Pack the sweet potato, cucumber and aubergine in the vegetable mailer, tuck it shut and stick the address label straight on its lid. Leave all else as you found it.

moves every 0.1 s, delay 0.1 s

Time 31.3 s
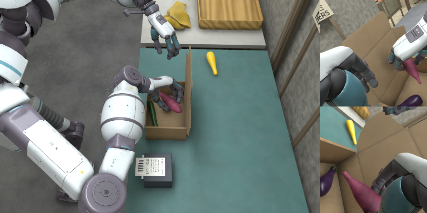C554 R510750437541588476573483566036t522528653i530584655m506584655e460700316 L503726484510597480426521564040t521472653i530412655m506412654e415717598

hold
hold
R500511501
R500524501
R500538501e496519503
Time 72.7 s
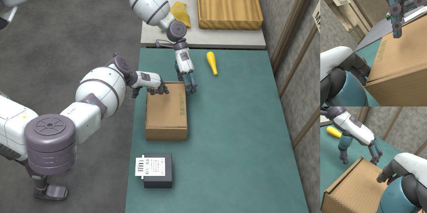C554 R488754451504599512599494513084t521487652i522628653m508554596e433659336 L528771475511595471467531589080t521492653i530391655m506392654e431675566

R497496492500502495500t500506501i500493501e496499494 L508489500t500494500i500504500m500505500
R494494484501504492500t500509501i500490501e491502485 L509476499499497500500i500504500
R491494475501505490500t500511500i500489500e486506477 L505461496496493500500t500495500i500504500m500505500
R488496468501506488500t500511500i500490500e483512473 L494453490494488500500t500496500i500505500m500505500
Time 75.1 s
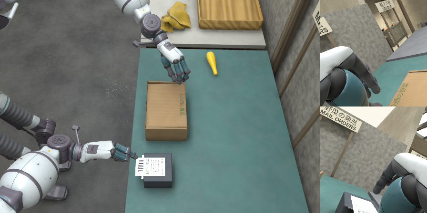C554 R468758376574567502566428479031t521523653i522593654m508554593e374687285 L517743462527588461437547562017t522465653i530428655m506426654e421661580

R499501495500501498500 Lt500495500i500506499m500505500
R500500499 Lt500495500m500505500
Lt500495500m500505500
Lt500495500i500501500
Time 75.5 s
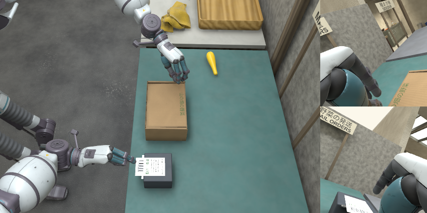C554 R467758373577564500563425478031t521523653i522593654m508554593e372688285 L517743462527588461437547562004t521459653i530435654m506432655e421661580

Lt500495500
Lt500495500
R501503500t500504500i500497500 Lt500495500
R503507500t500505500i500496500 Lt500499500
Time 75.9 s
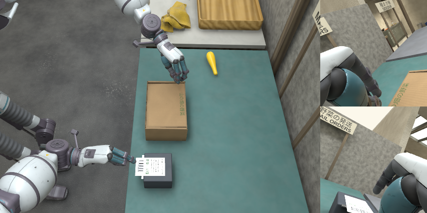C554 R467758373577564500563425478031t521523653i522593654m508554593e372688285 L517743462527588461437547562000t522453653i530436655m506436654e421661580

R506513500t500505500 Lt500495498i500504499m500501499
R509516500t500504500i501496500 Lt501491497i499507498m500503499
R512517500t500504500i501496500e514506507 Lt501486495i499510496m500504498
R515514500e515504507 Lt501494498i500505498m500501499
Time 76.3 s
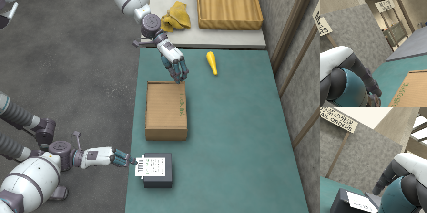C554 R469763373577564500563425478024t522528653i522590654m508554593e375690286 L517743462527588461437547562000t521450653i530436655m506437654e421661580

R516510500t500504500i500497500 Lt501498499i500502499m500499500
R516506500t500504500i500497500 Lt501499500i500501500
R513502500i500497500
R510500499t500504500i500497500 Li500502499
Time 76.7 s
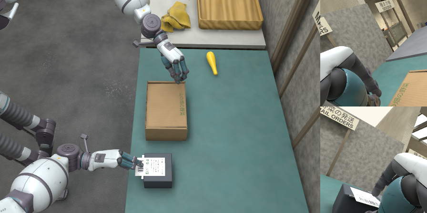C554 R475767373577564500563425478018t522532653i523586654m508554593e380691289 L517743462527588461437547562000t521450653i530436655m506437653e421661580

R506498500t500504500i500497500
R503497501i500497500
R500497501t499504500i500497500
R499497500t499504500i500497500
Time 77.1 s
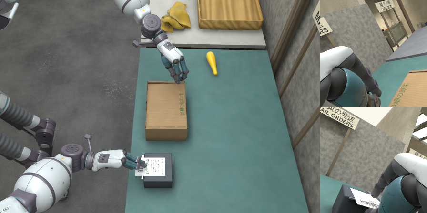C554 R478767373577564500563425478012t522536653i523582654m508554593e381691289 L517743462527588461437547562000t521451653i530436654m506437654e421661580

R498496500t499504500i500497500
R498496500t500504500i500496500
R499496500t500504500
R499497499t500504500i500496500
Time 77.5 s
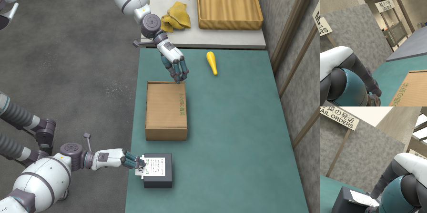C554 R478765373577564500563425478005t521541653i523578655m508554593e380691289 L517743462527588461437547562000t521451653i530436654m506437654e421661580

Rt500504500i500496500
R500499500t500504500
Rt500504500i500496500
Rt500504500i500496500
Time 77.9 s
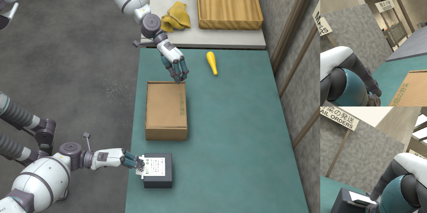C554 R478764373577564500563425478000t521545653i524574655m508554593e380691288 L517743462527588461437547562000t521451653i530436654m506437654e421661580

Rt500505500i501496500 Li500503499
Ri501496500
Ri501496500
Ri500498500
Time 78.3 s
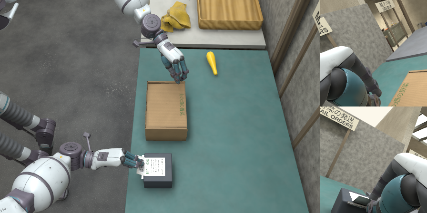C554 R478764373577564500563425478000t522550653i525570655m508554593e380691288 L517743462527588461437547562000t521451653i530436654m506437654e421661580

Rt500505498i500496498m500500499
Rt501509497i501493497m500499496
Rt500506498i500496498
R500499500m500500496
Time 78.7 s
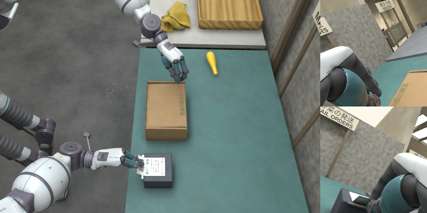C554 R478764373577564500563425478000t522551653i524569655m508554591e380691288 L517743462527588461437547562000t521451653i530436654m506437654e421661580

R502492500i501495499m500500496e500494499
R504483500m500500496e498490497
R506475500t501506498i501494498m500500496e496487496
R507472500m500500496e494488495
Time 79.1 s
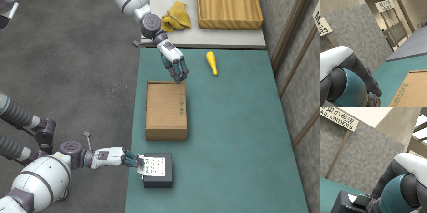C554 R479760373577564500563425478000t521552653i525569655m508554585e379688288 L517743462527588461437547562000t521451653i530436654m506437654e421661580

R506465500t501507498m500500496e491486494
R505461501t500504499i500496499m500501497e490484493
R505456506e494484495
R507459514m500501500e504487500
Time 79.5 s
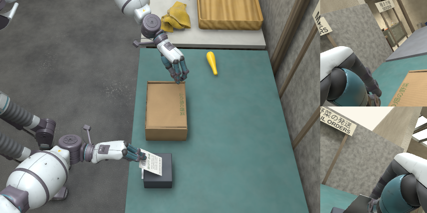C554 R481748373576564500563425478000t521552653i525569655m509554581e376683286 L517743462527588461437547562000t521451653i530436654m506437654e421661580

R510472530500499499500e525496512
R514485546500499498500e545504523
R516496557500500498500t501505498i501495498e558511532
R517499559500500498500t501504499e560514539
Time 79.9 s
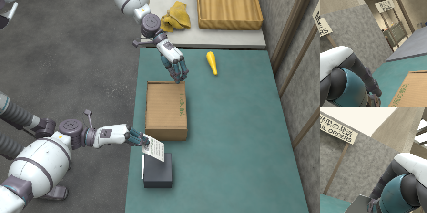C554 R484736384577564501562425478000t521552653i524569655m509555581e384681289 L517743462527588461437547562000t521451653i530436654m506437654e421661580

R516499560500500498500e557514542
R515499559500500498500t501505499e553514544
R515498558500500498500e549513547
R515499558500499498500e545512548
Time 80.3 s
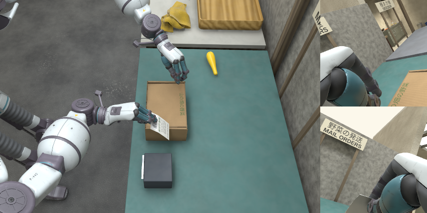C554 R491735407579562501560423478000t521552653i525569654m509555581e407686306 L518743462527588461437547562000t521451653i530436654m506437654e421661580

R515499559500499498500t501504499e542512549
R515501558e538512551
R513504555500500498500e533514550
R511508548t501505498e526514545
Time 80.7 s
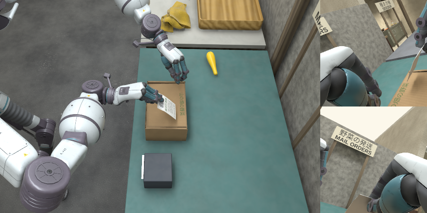C554 R497735431580560502559422479000t521552653i525569655m509555581e424691325 L517743462527588461437547562000t521451653i530436654m506437654e421661580

R505520531500499498500e515516531
R500526513
R494528501500500500500
R491524498500500503500t501504499
